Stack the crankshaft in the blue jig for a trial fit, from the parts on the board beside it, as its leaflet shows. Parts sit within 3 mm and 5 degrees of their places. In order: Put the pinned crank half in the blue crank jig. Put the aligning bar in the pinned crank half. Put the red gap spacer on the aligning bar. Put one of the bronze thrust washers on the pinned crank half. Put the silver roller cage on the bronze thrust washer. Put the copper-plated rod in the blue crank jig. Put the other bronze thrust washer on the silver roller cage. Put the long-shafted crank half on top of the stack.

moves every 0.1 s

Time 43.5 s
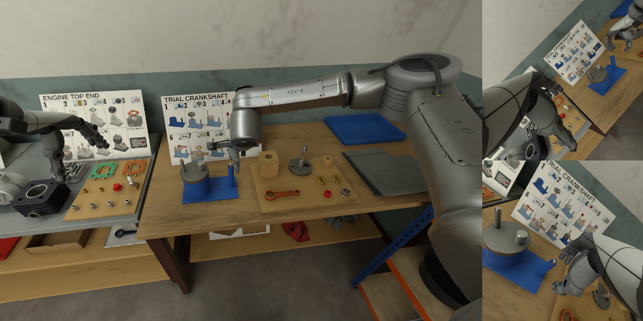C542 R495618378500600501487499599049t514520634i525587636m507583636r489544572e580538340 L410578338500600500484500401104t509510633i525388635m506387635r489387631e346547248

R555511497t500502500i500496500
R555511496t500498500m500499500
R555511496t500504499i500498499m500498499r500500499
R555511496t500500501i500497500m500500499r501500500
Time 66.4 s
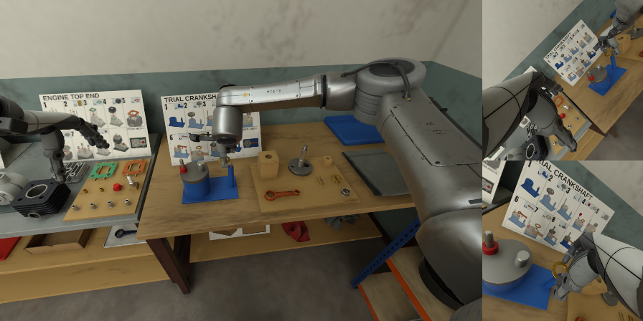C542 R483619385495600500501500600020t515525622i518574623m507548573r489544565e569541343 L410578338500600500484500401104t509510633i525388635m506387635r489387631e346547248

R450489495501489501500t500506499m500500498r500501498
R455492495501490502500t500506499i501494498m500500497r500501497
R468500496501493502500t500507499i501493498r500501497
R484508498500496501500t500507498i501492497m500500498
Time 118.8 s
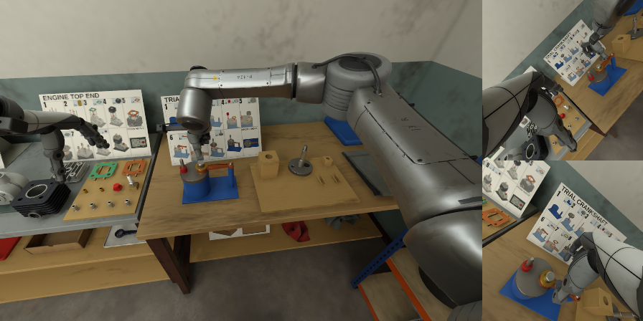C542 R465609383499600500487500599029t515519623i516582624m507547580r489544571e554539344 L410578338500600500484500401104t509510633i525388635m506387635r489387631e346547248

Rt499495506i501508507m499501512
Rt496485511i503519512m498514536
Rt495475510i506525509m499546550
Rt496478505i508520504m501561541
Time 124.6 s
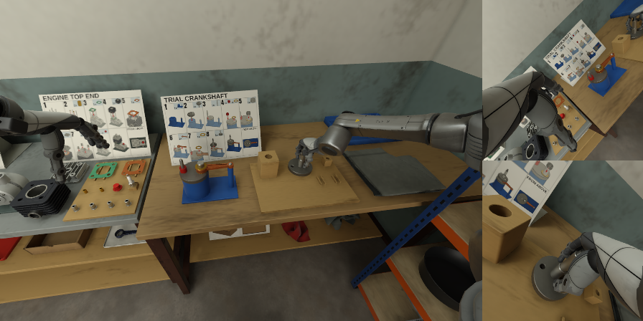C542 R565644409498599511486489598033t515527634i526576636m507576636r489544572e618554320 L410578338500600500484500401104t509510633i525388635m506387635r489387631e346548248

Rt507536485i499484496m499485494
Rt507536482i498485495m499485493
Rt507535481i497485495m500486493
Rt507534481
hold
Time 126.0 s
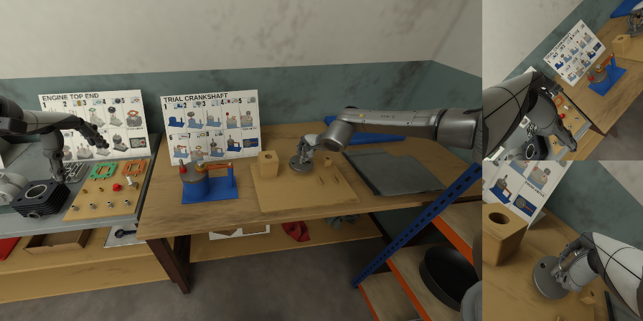C542 R565639409498599511486489598015t517539632i526570635m506570633r489544572e619551318 L410578337500600500484500401104t509510633i525388635m506387635r489387631e345547248

R498488499
R497480498
R493468497
R488461494e498482501
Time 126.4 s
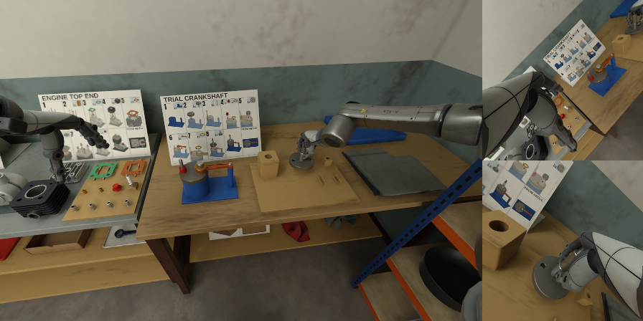C542 R564634408498599510486489599015t517539632i526570635m506571633r489544572e620548318 L410578337500600500484500401104t509510633i525388635m506387635r489387631e345547247

R480457493e495480503
R472458491e492482505
R464464489
R458472487
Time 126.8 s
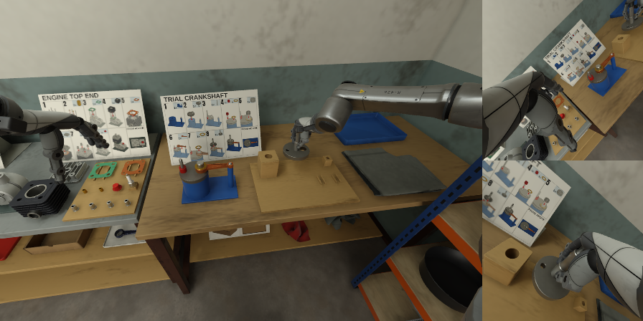C542 R553618406498599511487489598015t517539632i526570635m506571633r489544572e618540319 L410578337500600500484500401104t509510633i525388635m506387635r489387631e345547248

R454480485
R453484485
R453485485
R453485486
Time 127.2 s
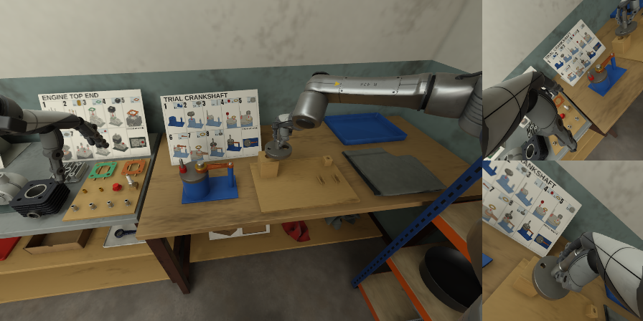C542 R534613400498599511487489599015t517539632i526570635m506571633r489544572e609538325 L410578337500600500484500401104t509510633i525388635m506387635r489387631e346547248

R454485486
R454485485501500501500
R454485485
R454486485
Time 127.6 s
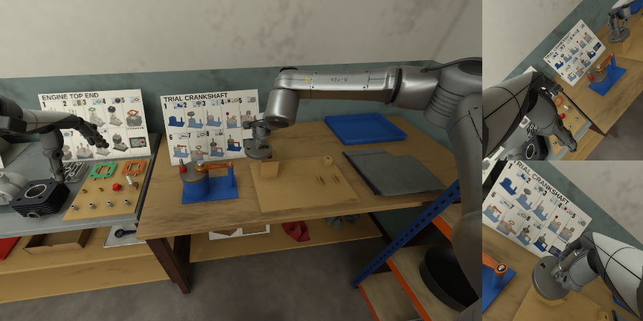C542 R514609395498599511487489598015t517539632i526570635m506571633r489544572e597538333 L410578337500600500484500401104t509510633i525388635m506387635r489387631e346547248

R454486486
R454485486
R455485486501499501500
R455486485
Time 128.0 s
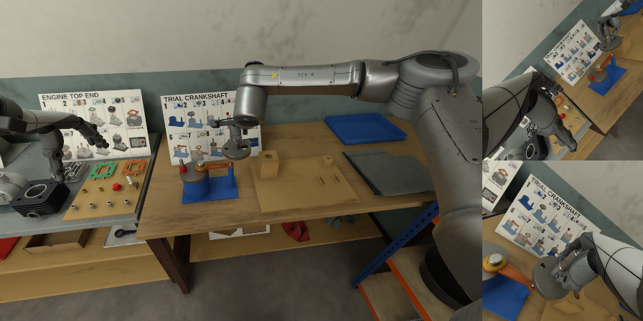C542 R494605390497599511486488598015t517539632i526570635m506571633r489544572e582537339 L410578337500600500484500401104t509510633i525388635m506387635r489387631e346547248

R455486485
R455485485
R455485485
R456485486501500501500
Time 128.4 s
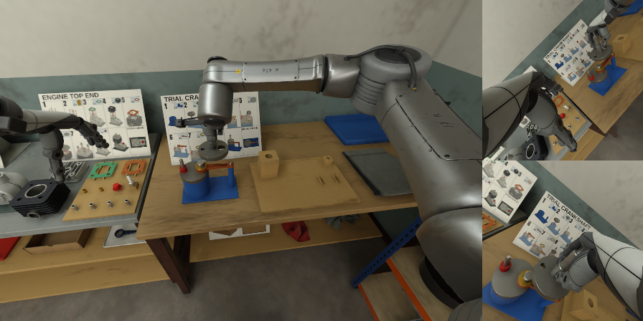C542 R474601385497599511486488598015t517539632i526570635m506571633r489544572e565535342 L410578337500600500484500401104t509510633i525388635m506387635r489387631e346547248

R459487487
R465489488
R478496491
R489502495
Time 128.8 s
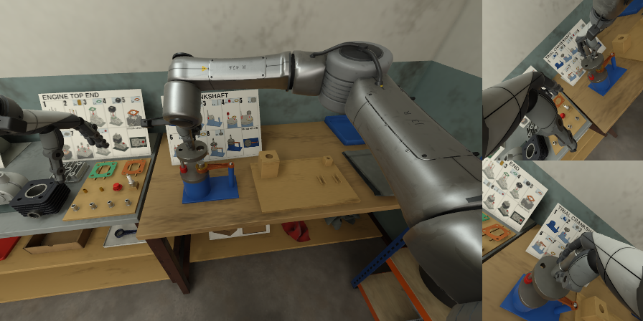C542 R459598381497599512486488598015t517539632i526570635m506571633r489544572e551535342 L410578337500600500484500401104t509510633i525388635m506387635r489387631e347547248

R498503498
hold
hold
hold
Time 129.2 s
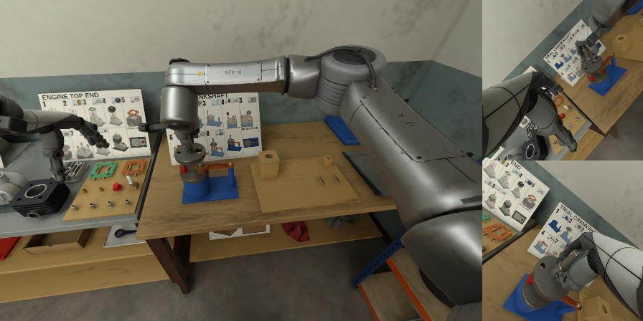C542 R457601380497599512486488598015t517539632i526570635m506571633r489544572e549536342 L410578337500600500484500401104t509510633i525388635m506387635r489387631e346547248

hold
hold
R503494498
hold
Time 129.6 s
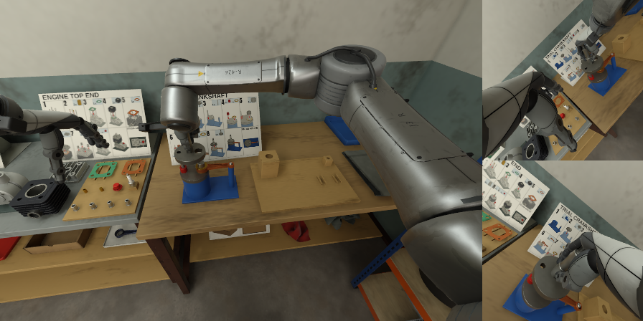C542 R458601380496599512486488598015t517539632i526570635m506571633r489544572e550536343 L410578337500600500484500401104t509510633i525388635m506387635r489387631e346547248

R503494498
hold
hold
hold
R502497497501500501500
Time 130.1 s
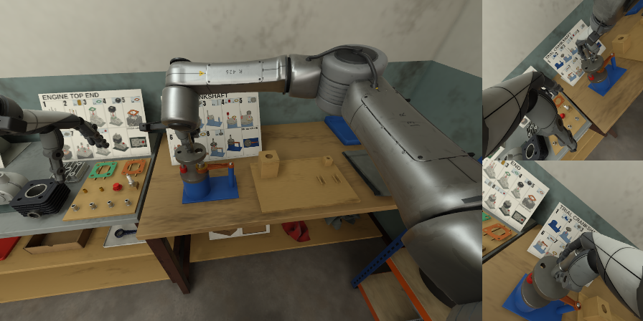C542 R458600380496599512486488598015t517539632i526570635m506571633r489544572e550536343 L410578337500600500484500401104t509510633i525388635m506387635r489387631e346547248

R502500496502499501500
R502504497502499501500
R502506498
R502509498
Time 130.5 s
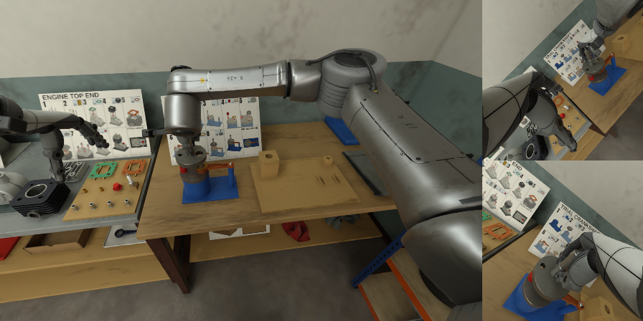C542 R458604380495599513485486598015t517539632i526570635m506571633r489544572e550537343 L410578337500600500484500401104t509510633i525388635m506387635r489387631e346547248

R502511498
R501512498
R501511498
R501508498
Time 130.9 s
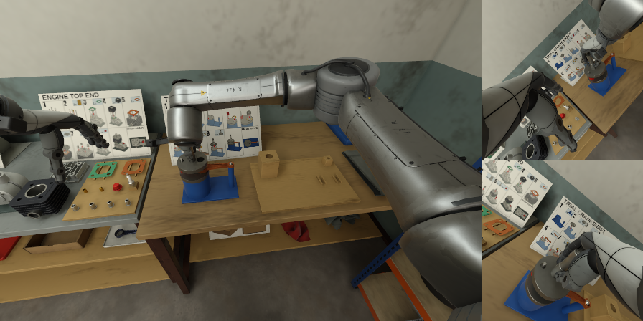C542 R458611380495599513485486598015t517539632i526570635m506571633r489544572e550541343 L410578337500600500484500401104t509510633i525388635m506387635r489387631e346547248

R502505498
R502500498
hold
hold
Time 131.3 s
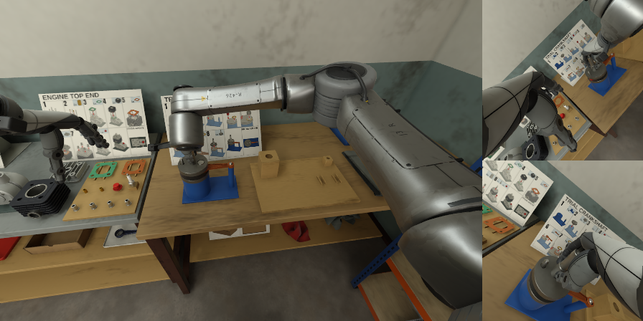C542 R458613380495599514485486598015t517539632i526571635m506571633r489544572e549543343 L410578337500600500484500401104t509510633i525388635m506387635r489387631e346547248

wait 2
R501500499500500500500t504518493i499492498m500493497
Rt500499500i500499500m500499500
Ri500501500m500501500
hold
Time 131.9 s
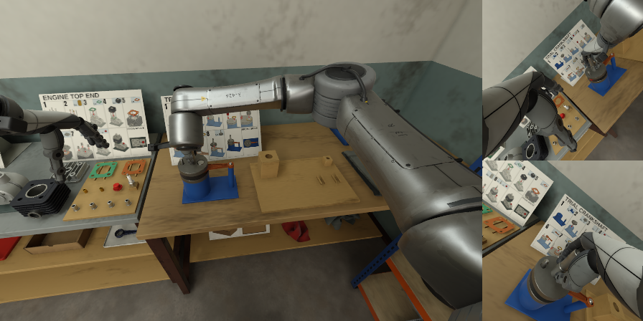C542 R458613380495599513485486598019t517537632i527572635m506572633r489544572e549543344 L410578338500600500484500401104t509510633i525388635m506387635r489387631e346547248

Rt500500499i500501500m500501500
Ri500501500
Rt499496500i500505500m500505500
Rt497485502i499510500m500512501
Rt497481502i499512500m501516501
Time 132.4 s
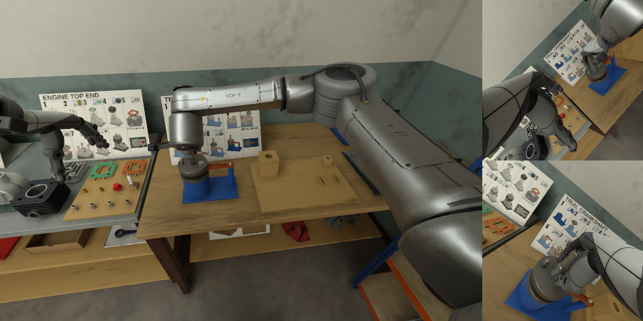C542 R458613380495599513485486598024t516535632i527575635m506575633r489544572e549543344 L410578338500600500484500401104t509510633i525388635m506387635r489387631e346547248

Rt497484502i499510501m501512502
Ri500505500
Ri500501500m500500501
R501496498i500499500m500498500
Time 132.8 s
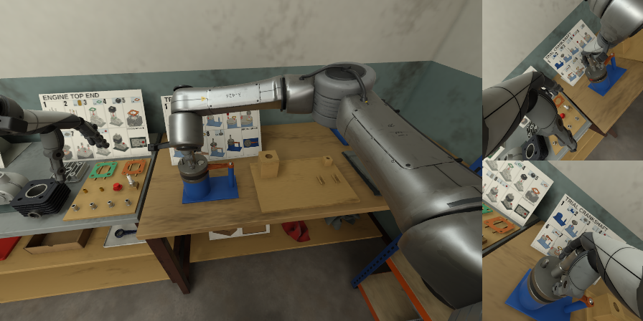C542 R458613380495599513485486598055t513516634i526587635m507590635r489544572e549543344 L410578338500600500484500401104t509510633i525388635m506387635r489387631e346547248

R502488496m500497500
R502475496498500499500m500497500
R501461497496500499500
R501451498495500498500
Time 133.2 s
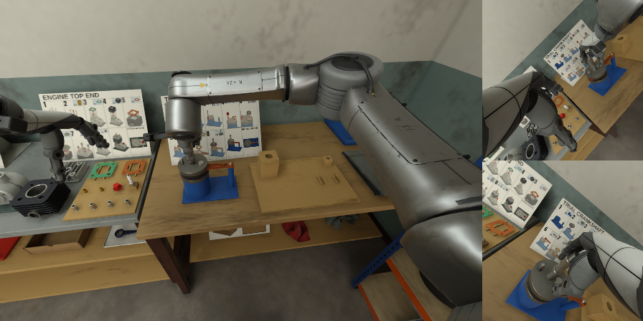C542 R458604379496599511485489598053t513516634i526586636m507586635r489544572e550537343 L410578338500600500484500401104t509510633i525388635m506387635r489387631e346547248

R502447499494500498500
R506447498493500498500
R516451495494500498500
R529460492496500498500
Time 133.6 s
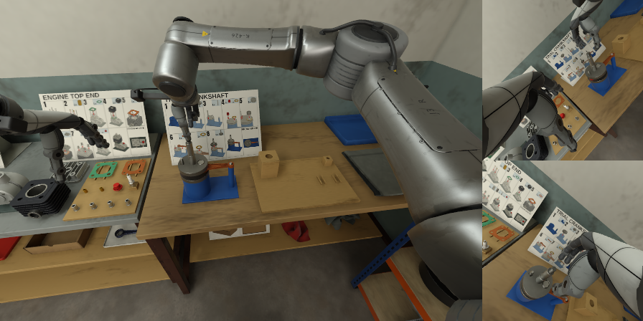C542 R461582378499600502485498599053t513516634i526586636m507586635r489544572e553526341 L410578338500600500484500401104t509510633i525388635m506387635r489387631e346547248

R542473490
R550482488
R551487488
R544490490
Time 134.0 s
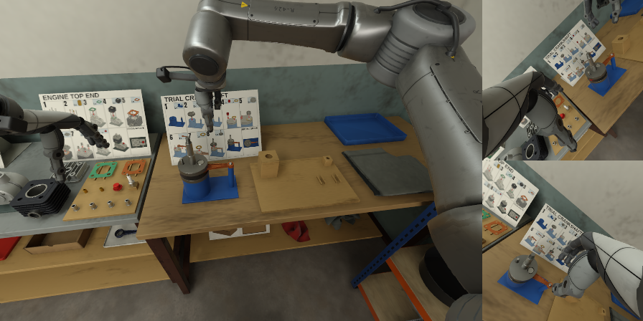C542 R480573373499600501485499599053t513516634i526586636m507586635r489544572e571520338 L410578338500600500484500401104t509510633i525388635m506387635r489387631e346547248

R532493492
R519496494
hold
hold
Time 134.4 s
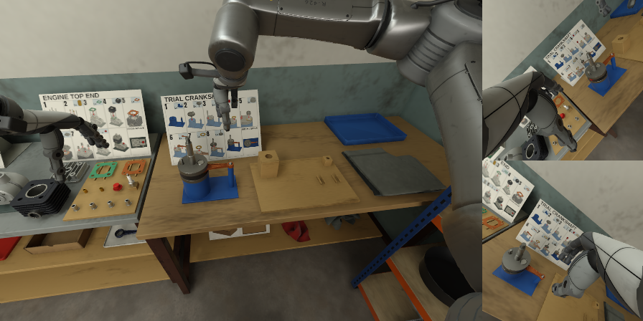C542 R489571371500600501485499599053t513516634i526586636m507586635r489544572e580519336 L410578338500600500484500401104t509510633i525388635m506387635r489387631e346547248

hold
hold
R502499499
hold
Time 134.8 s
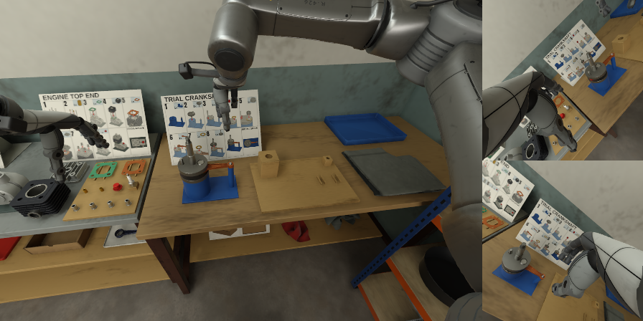C542 R489571371500600500485500599053t513516634i526586636m507586635r489544572e580519335 L410578338500600500484500401104t509510633i525388635m506387635r489387631e346547248

hold
hold
hold
hold
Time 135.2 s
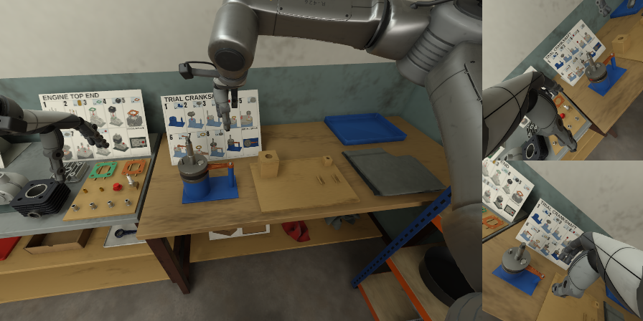C542 R489571371500600500485500599053t513516634i526586636m507586635r489544572e580519335 L410578338500600500484500401104t509510633i525388635m506387635r489387631e346547248

done
